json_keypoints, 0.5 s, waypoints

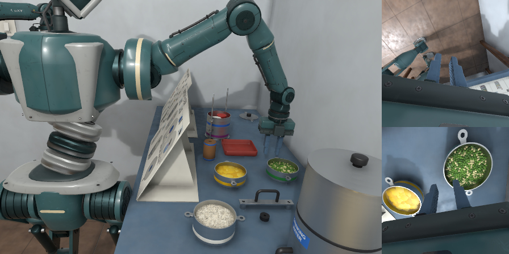R 79 -664 102, 1 1 -100, -8 -100 -1, 30. L 451 232 320, -1 0 -100, 80 -59 -1, 18. Base. Camera -750 -326 521, 93 -5 -38, -4 -100 5
{"right": {"points": [77.5, -665.0, 221.7, 81.3, -639.4, 101.9, 77.3, -689.0, 101.5]}, "left": {"points": [451.8, 231.5, 439.9, 466.3, 220.6, 319.8, 435.9, 243.0, 320.0]}, "base": [0.0, 0.0, 0.000]}

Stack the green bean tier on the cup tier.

{"right": {"points": [80.4, -663.1, 163.0, 83.6, -642.3, 43.2, 80.7, -682.3, 42.9]}, "left": {"points": [451.9, 231.2, 439.9, 466.4, 220.4, 319.8, 436.0, 242.8, 320.0]}, "base": [0.1, -0.1, 0.000]}
